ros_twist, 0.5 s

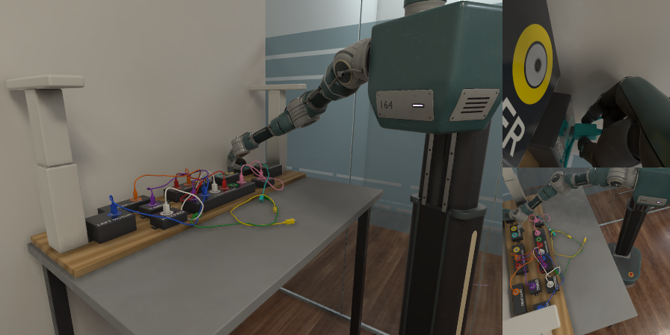R 105 -893 69, -67 -44 -60, 48 -87 9, 3, tips 10 40 122, 14 70 127, 7 45 63, -10 43 56, -22 41 51. Base. Camera 621 472 402, -37 -90 -23, -92 38 -1

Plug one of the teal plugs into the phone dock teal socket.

twist: {linear: {x: 0.001, y: 0.000, z: 0.001}, angular: {x: 0.01, y: 0.00, z: 0.00}}
gripper: {position: 0.017}
thumb: {thumb_x: 0.009, thumb_y: -0.023, thumb_z: 0.005}
index: {index_x: 0.002, index_y: -0.004, index_z: -0.002}
middle: {middle_x: -0.002, middle_y: -0.001, middle_z: 0.021}
ring: {ring_x: 0.001, ring_y: -0.008, ring_z: 0.017}
little: {little_x: 0.001, little_y: -0.004, little_z: 0.015}
cmd_vel: {linear: {x: 0.000, y: 0.000}, angular: {z: 0.002}}
